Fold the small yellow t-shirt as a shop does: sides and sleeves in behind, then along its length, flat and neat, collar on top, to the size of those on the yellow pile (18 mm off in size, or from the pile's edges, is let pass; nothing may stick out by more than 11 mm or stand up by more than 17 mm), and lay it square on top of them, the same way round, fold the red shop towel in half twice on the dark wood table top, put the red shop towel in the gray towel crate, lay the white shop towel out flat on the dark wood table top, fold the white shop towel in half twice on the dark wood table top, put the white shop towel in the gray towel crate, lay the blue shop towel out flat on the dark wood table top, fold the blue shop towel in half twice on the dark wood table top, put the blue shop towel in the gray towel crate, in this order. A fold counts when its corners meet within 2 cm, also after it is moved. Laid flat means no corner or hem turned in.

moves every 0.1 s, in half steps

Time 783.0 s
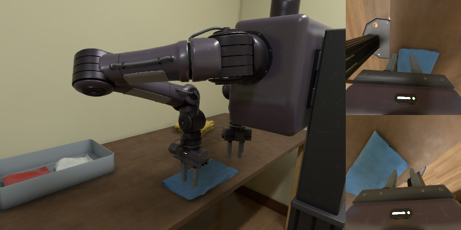C514 R566603473499600498599501510035e605506531 L516603419500600502427499569035e456510381

hold
hold
hold
hold
B500499502
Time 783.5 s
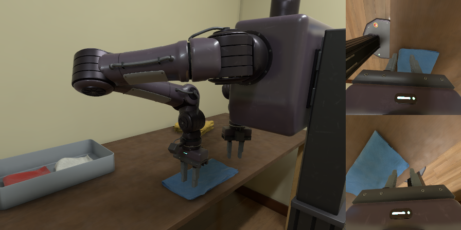C514 R566603473499600498599501511035e604506531 L516603419501600502427499569035e456510381

B498494509
B495488520
B491481532
L506496499500500502500 B489475541
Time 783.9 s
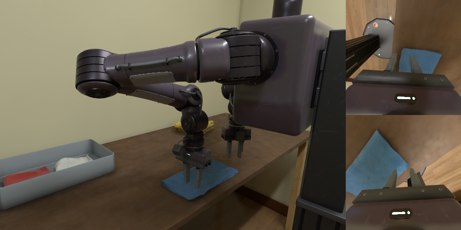C514 R566603474500600498599501516035e602506534 L519603417501600502424499564035e463510376

B487469550
B486465558
L502500502 B484461565
B483457570
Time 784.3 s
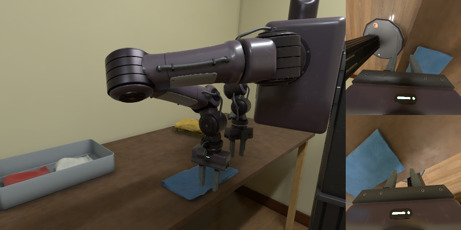C514 R570603477500600498594501533035e594506542 L533603413500600502414499550035e484510363

B482454575
B482453577
B482452578
B482452578
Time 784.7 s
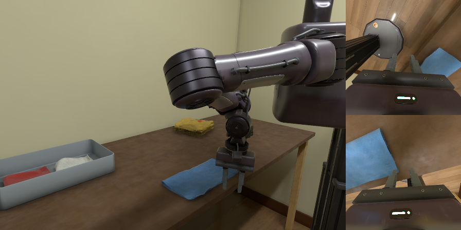C514 R573603482500600498584501554035e581506551 L552603412499600502404499529035e515510352

B482454577
B483456574
B484458569
B485462562
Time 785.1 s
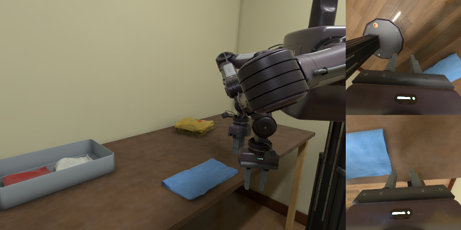C514 R574603487501600498570501572035e566506556 L569603414499600501400499507035e547510347

B486467555
B488472547
B490477538
B493483528
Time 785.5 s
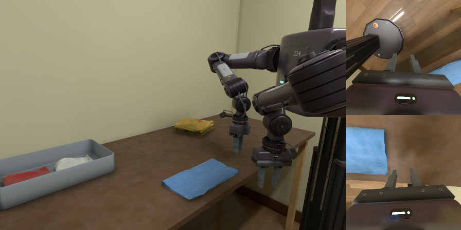C514 R574603491501600498559501581035e557506558 L580603418499600501400499492035e569510349

B496490517
B498496507
hold
hold
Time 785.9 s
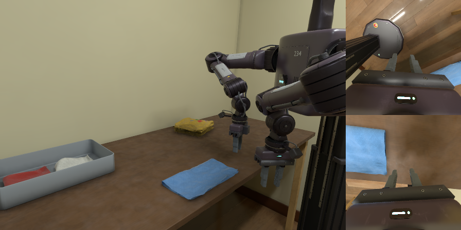C514 R574603492501600498556501583035e554506558 L582603419499600501401499489035e573510349

hold
hold
hold
hold
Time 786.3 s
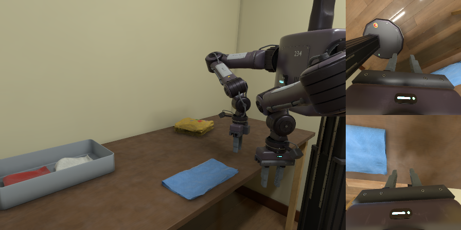C514 R574603492501600498556501583035e555506558 L582603419499600501401499489035e573510349

hold
hold
R489498492 L490500500500496500500
R473500481500502500500 L477498502502492500500
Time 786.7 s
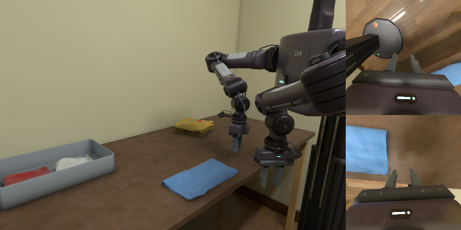C514 R572603491501600498556501583035e554506558 L581603419499600501401499487035e573510349

R457500469500504498500 L463498503502488500500
R446500461500504498500 L453500503502486500500
R439498458500504498500 L448500504502486498500
R439498460500506498500 L448500504502484498500
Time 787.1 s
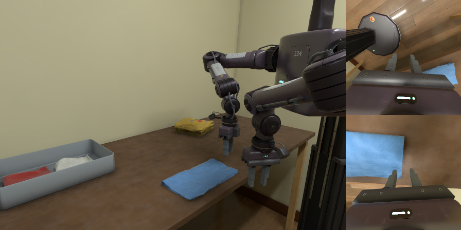C514 R560603482503600499559499581035e550505551 L570603420499600503403500476035e573509349

R441498460498506498500 L448498504502484500500
R442500460498504498500e481492460 L450498505502484500500
R442500460500504498500e480496455 L448498504502484500500
R441498458500504500500e482500456 L449500502502484500500
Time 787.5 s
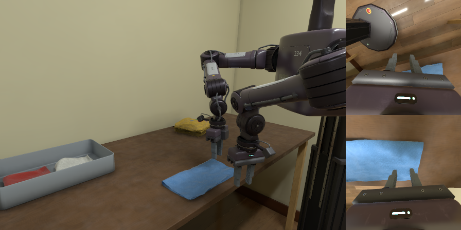C514 R546603473505600498562498579035e546504543 L558603421499600504406501465035e572509350

R441498458500504500500e484502456 L449500502502484500500
R439498460500506498500e486500457 L448498504502484500500
R441500460e487502453 L448498504502484500500
R441500460498504500500e487500451 L448498504504484501500e489496512
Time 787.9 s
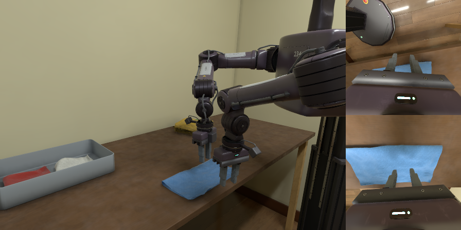C514 R533603464506600498564497577035e542504532 L547603421499600506412502453035e570509352

R441498460498506500500 L450498505504486501500
R441498460500506498500 L448498504502486500500
R442498460500504498500 L450500505502484498500
R442498460500504500500 L448500504502484500500
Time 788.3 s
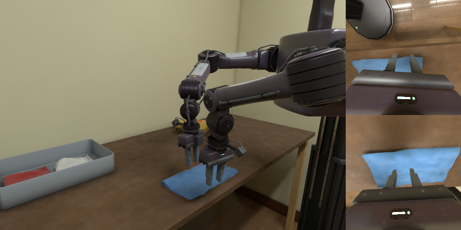C514 R519603455508600498567496574035e540505521 L535603422499600508418504443035e568508355

R441498460500504500500 L448498504502484500500
R441498460500504498500 L450498505502484500500
R441500460500506498500 L450498505502484500500
R442500462 L450498505502484500500
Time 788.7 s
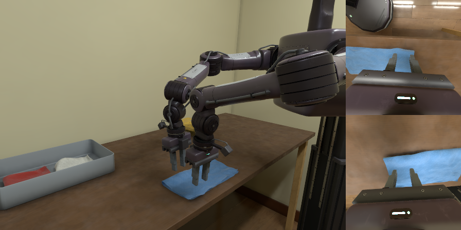C514 R506603446510600498570494571035e541506504 L523603423498600509425505434035e565509359

R453498470498504500500 L458498504502488500500e483494523
R467496479 L473500503500492500500e488496518
R485496491 L487498504
L499498504500498500500
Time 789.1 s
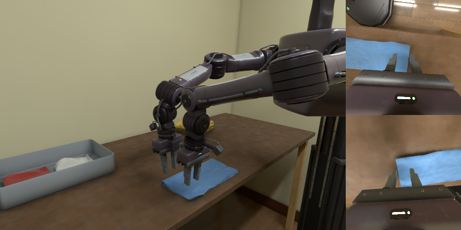C514 R499603441510599497571494571035e544508491 L518603423498600510429505430035e563509362

hold
hold
hold
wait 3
R505498507
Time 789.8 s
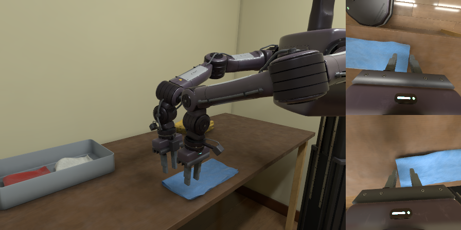C514 R499603441510599497571495571035e544508492 L518603423498599510429505430035e563509362

hold
hold
hold
R506504501 L502506500
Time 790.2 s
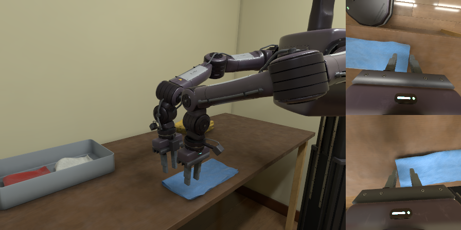C514 R499603442510599497571495570035e543508492 L518603423498599510429505430035e563509362

R506512499 L502514498
R504522499 L503522496
R502528498 L503528496
R505532497 L503530494
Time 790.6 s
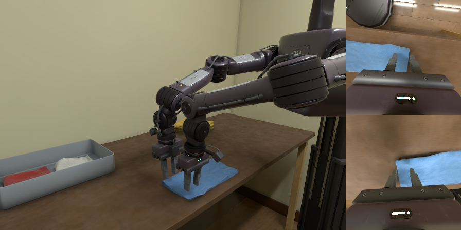C514 R499609441510599497571495571035e545511489 L518609422498599510429505430035e563511362

R505528497 L503530494
R504522499 L503524496
R504516501 L502516498
L502506500
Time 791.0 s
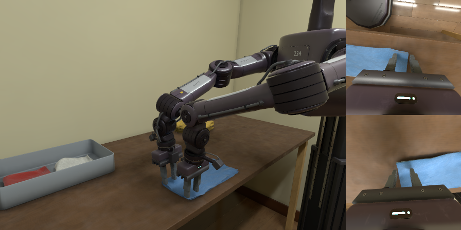C514 R499614440510599497571495571035e548516484 L518614421498599510429505430035e563514363

hold
hold
hold
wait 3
R509498506 L504498503
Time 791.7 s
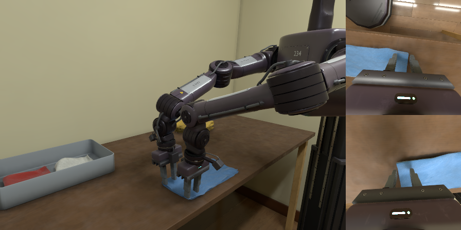C514 R499614440510599497571495571035e548516484 L518614421498599510429505430035e563514363

hold
hold
hold
R505506505 L502506502
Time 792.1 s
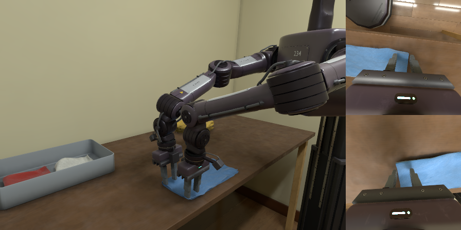C514 R499614440510599497571495570035e547516485 L518614421498599510429505430035e563514363

R505512505 L502514502
R505516505 L504516503
R503514505 L503514505
R506508503 L501508504
